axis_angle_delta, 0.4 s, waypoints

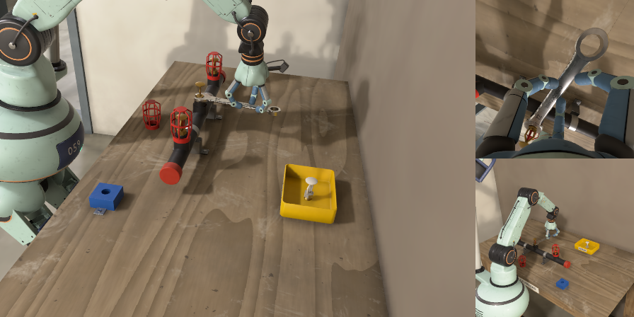R 538 172 927, 4 23 -97, -19 -95 -24, 37, tips 0 -2 139, 29 25 134, -26 28 134. Base. Camera 639 -943 1471, -10 83 -55, 99 16 7

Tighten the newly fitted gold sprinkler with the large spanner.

position: -0.5 -2.3 0.1; rotation: -0.06 0.04 -1.00 6.8; gripper: 3.9; thumb: 0.0 2.1 -1.9; index: -0.2 -0.9 -0.1; middle: -0.1 -1.3 -0.2
base: 0.0 0.0 0.0
